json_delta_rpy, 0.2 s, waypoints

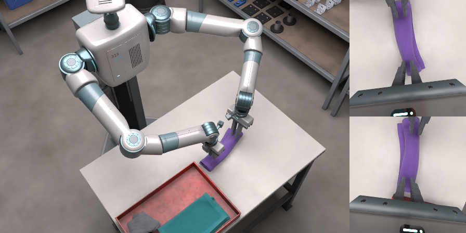R 609 117 68, -2 14 -99, 99 12 -1, 17. L 591 282 67, 1 -14 -99, -99 -12 0, 16. Base. Camera 1256 -505 1690, -48 31 -82, 61 79 -6

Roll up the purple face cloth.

{"right": {"position": {"x": 20.3, "y": 3.3, "z": -27.5}, "rotation": {"roll": 0.0, "pitch": -0.1, "yaw": 4.0}}, "left": {"position": {"x": 8.5, "y": -2.4, "z": -26.6}, "rotation": {"roll": 0.0, "pitch": -0.1, "yaw": 4.0}}}
